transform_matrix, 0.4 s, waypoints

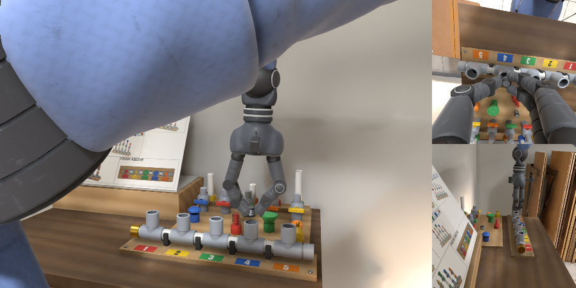R 592 -186 942, -2 4 -100, -31 95 5, 8, tips 0 -15 176, 15 14 177, -15 16 178. Camera -35 -471 1168, 85 51 -14, 51 -86 -1
matrix: -0.951 -0.308 -0.018 0.592 -0.309 0.950 0.042 -0.186 0.004 0.046 -0.999 0.942; gripper: 0.008; thumb: 0.000 -0.015 0.176; index: 0.015 0.014 0.177; middle: -0.015 0.016 0.178

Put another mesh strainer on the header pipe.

matrix: -0.951 -0.309 -0.018 0.592 -0.309 0.950 0.042 -0.188 0.005 0.046 -0.999 0.928; gripper: 0.000; thumb: 0.000 -0.007 0.173; index: 0.015 0.008 0.175; middle: -0.015 0.008 0.175
